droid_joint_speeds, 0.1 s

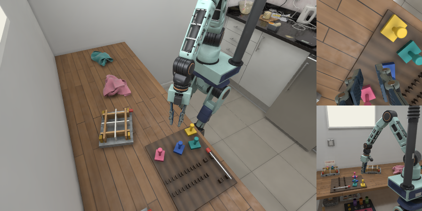R joints -27 28 -3 114 11 27 -22, 475 220 127, 15 14 -98, -60 80 2, 27. Torso joints 403. Camera 855 566 765, -42 -55 -72, -80 60 2

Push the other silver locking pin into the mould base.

[0.22, 0.06, 0.58, -0.07, 0.06, -0.03, -0.70, 0.80, 0.000]
